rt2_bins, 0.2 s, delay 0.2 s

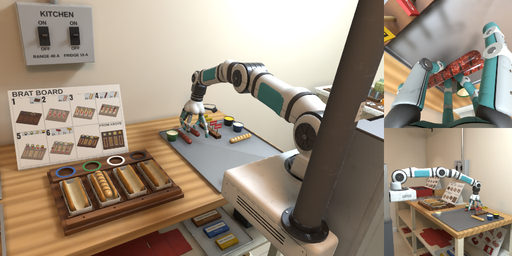R 790 -98 46, 0 14 -99, -6 99 14, 26, tips 0 -21 147, 97 -31 141, 12 17 147, -12 17 147, -103 -33 138. Base. Camera -286 631 688, 74 -51 -44, -53 -84 9

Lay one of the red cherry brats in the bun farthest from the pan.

0 113 163 134 128 128 128 237 128 128 128 128 128 128 128 128 128 128 128 128 128 128 128 128 128 128
